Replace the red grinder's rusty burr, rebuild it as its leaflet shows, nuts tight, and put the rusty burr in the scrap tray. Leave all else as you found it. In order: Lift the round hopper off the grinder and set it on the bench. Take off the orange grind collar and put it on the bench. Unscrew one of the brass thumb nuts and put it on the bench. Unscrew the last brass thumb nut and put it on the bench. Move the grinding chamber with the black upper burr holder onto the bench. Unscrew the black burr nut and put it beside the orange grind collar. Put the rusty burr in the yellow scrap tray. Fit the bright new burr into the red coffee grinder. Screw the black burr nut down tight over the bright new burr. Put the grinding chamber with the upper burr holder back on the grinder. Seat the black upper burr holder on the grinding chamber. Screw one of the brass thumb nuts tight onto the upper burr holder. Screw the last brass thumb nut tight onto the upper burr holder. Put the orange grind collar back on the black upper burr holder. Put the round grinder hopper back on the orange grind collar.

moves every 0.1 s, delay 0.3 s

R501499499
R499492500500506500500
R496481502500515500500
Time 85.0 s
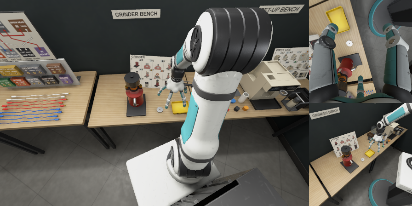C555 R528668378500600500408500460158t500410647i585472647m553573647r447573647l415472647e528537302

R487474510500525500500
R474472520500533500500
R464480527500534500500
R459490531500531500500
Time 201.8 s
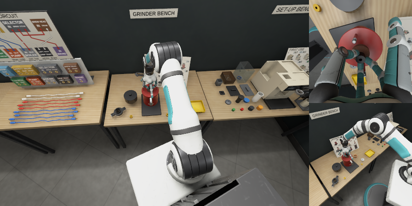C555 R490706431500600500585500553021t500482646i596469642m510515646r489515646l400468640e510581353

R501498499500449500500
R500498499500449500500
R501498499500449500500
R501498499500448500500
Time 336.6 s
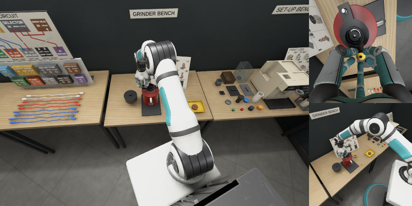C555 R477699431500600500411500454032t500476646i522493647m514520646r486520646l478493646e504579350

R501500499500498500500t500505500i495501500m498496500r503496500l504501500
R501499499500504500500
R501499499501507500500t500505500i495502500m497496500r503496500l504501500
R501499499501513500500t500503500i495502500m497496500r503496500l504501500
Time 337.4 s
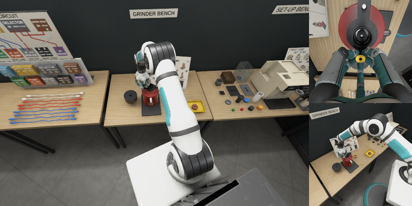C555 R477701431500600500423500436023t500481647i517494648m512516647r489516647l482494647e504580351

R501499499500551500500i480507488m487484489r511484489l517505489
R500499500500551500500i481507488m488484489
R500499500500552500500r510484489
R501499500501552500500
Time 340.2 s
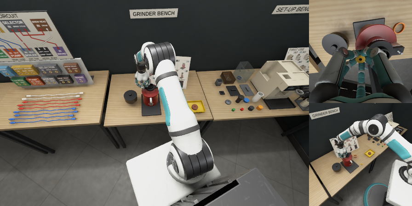C555 R477702431500600500554499416019t500483646i514492646m513512646r492516646l483497646e503580351

R501497499500498500500r500501500
Ri501500499m500500499l500500499
Rt500500499m500500499r500500499l500500499
Rt500498499i502500499m501501499r499501499l498499499
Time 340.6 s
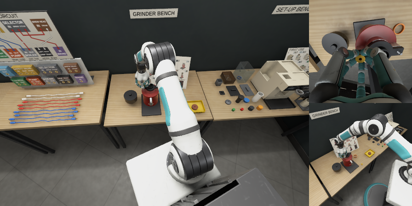C555 R477701431500600500555499417022t500481647i516491647m514514646r492517647l481497646e504580351

Rt500496499i504499499m502503499r498503499l497499499
Rt500497500i503499500m502503500l497499500
Ri504500501m501502501r498501501l498498501
R501499499t500499501i503502501m499502501r497500501l499498501
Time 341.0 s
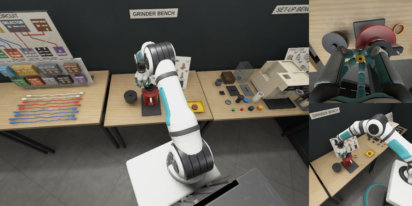C555 R477701431500600500556499417025t500480646i517490646m514515645r491519646l480496645e504580351

R502490498500495500500m499502501
R505479497500489500500t500498500i502501500m500503501r498500500l499498500
R518478487501479501500t500495500i505499500m502505500r496503500l495497500
R535485475500470501500t500493500i507498500m504506500r495505500l493497500
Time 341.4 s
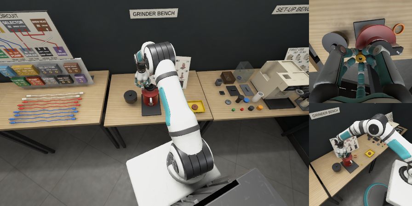C555 R477701431500600499556499417031t500477646i521491646m515517646r488520646l478494646e504580351

R545493468500464500500m503505500
R548500467500461500500
R548507467499459500500i502500500
R546511467499457499500
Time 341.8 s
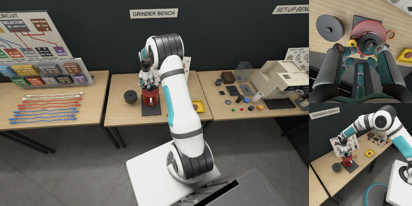C555 R487693423500600500582500443041t500471647i526490646m517522646r484523646l473492646e508570346

R542516469500456499500
R538521472500456500500
R534526476500455500500
R531531478500454500500
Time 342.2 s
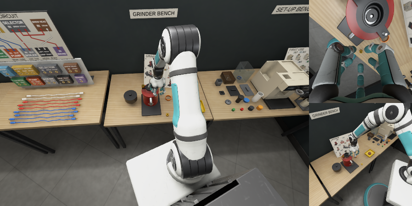C555 R507697409500600500600500502045t500469647i529490646m518524646r482525647l471491646e517561340

R526537481500453499500
R521544484500452499500
R516549488500452500500
R511552492500454500500
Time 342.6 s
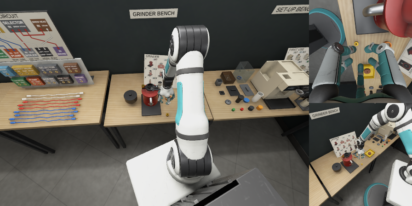C555 R521709399499600500576500565045t500469647i529490646m518524646r482525647l471491646e524561342

R507547495500462500500
R503535497500476500500
R501521498501488500500
R500509498
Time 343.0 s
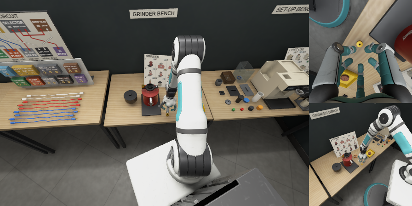C555 R527731395500600499517501599045t500469647i529490646m518524646r482525647l471491646e527574351

R500501499
hold
hold
hold
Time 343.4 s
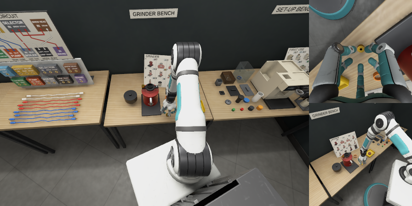C555 R527740394500600500501500600045t500469647i529490646m518524646r482525647l471491646e528582356

R500508499t500503500i498501500m498498500r501497500l502500500
R499517498t500501500i499501500m499499500r501498500l501500500
R498522498t500505498i494502498m496495498r504494497l506502498
R499522499t500502500i499501500m499499500r501498500l502500500
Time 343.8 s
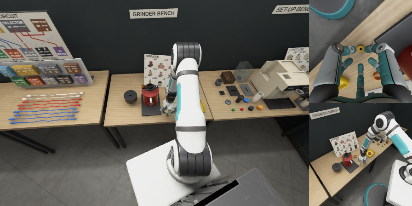C555 R527740394500600500501500600045t500469647i529490646m518524646r482525647l471491646e528582356

R500520499t500501500i499500500m499499500r501499500l501500500
R500515499t500504499i495502498m497495498r503496498l505501498
R500508499t500501501i499500501m499499501r501499501l501500501
R500503500t500504501i497501501m498497501r502497501l503501501
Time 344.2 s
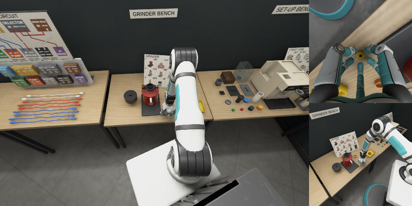C555 R527750394500600500501500600037t500473646i526492646m516522646r485521646l474492646e527590359

Rt500506501i495502502m497496502r503496502l505502502
Rt500510500i491503500m495493500l509503500
Rt500505500i495501500m497496500r503496500l505502500
Rt500499500i495502500m497496500l505502500
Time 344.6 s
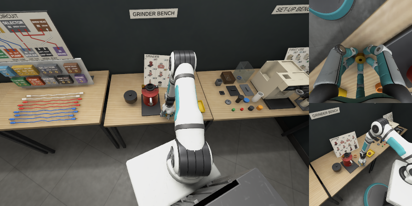C555 R526753394500600500501500600032t500476647i524492646m514519647r486519646l476492646e527594361

Rt500504498i496501498m497496497r504495497l504501498
Rt500509495i491503494m494492494r507491494l509503494
Rt500513494i486505491m491488491r510487491l514505491
Rm491488492
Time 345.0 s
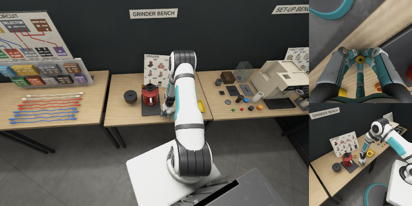C555 R526753394500600500501500600023t500480647i518494647m511515647r488516647l482494647e527594361

R501498499l513504493
R501487499
R500473499500497500500
R499458500500488500500
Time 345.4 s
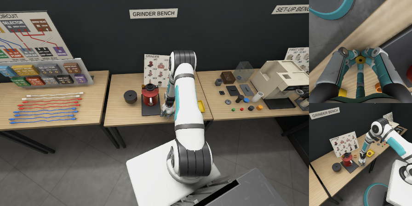C555 R526753394500600500501500600020t500483646i517494646m511514646r489515646l483495646e527594361

R499448501500478500500
R498443504500472500500
R496443506500469500500
R494445510499466500500
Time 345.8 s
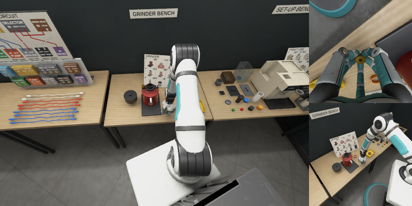C555 R526739394500600500489500599020t500482647i517494646m511514646r489515646l483495646e527585357

R492446514499463500500
R488449521500460500500
R484453526500457500500t500511494i488506493r508486492l513503493
R480461532500455500500
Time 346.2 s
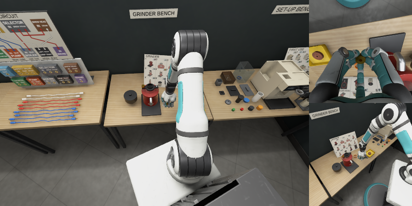C555 R524715398500600500443500582020t500483647i517494646m511514646r489515646l483495646e526567347

R477469538500454500500
R474479543500455500500
R473488545500458500500
R476500540500464500500
